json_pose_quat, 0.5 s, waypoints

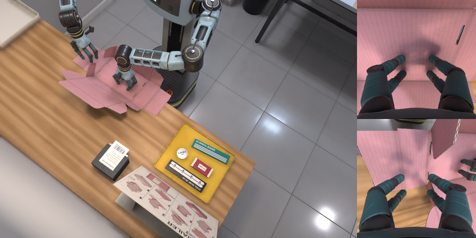R 505 -170 67, 6 31 -95, -1 95 31, 46, tips 19 -31 131, 19 31 132, -19 31 131, -19 -30 131. L 496 49 20, 9 0 -100, -2 100 0, 45, tips 19 31 131, 19 -30 131, -19 -30 131, -19 30 131. Base. Camera 972 565 1215, -37 -14 -92, -57 82 10
{"right": {"position": [0.505, -0.170, 0.067], "rotation": [0.029, -0.003, 0.987, 0.158], "gripper": 0.046, "thumb": [0.019, -0.031, 0.131], "index": [0.019, 0.031, 0.132], "middle": [-0.019, 0.031, 0.131], "ring": [-0.019, -0.030, 0.131]}, "left": {"position": [0.496, 0.049, 0.020], "rotation": [0.047, -0.008, 0.999, 0.001], "gripper": 0.045, "thumb": [0.019, 0.031, 0.131], "index": [0.019, -0.030, 0.131], "middle": [-0.019, -0.030, 0.131], "ring": [-0.019, 0.030, 0.131]}, "base": [0.000, 0.000, 0.000]}

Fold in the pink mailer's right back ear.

{"right": {"position": [0.500, -0.135, 0.122], "rotation": [-0.001, -0.006, 1.000, 0.002], "gripper": 0.045, "middle": [-0.019, 0.030, 0.131]}, "left": {"position": [0.496, 0.051, 0.006], "rotation": [0.053, -0.008, 0.999, 0.002], "gripper": 0.046, "thumb": [0.019, 0.028, 0.132], "index": [0.019, -0.034, 0.133]}}
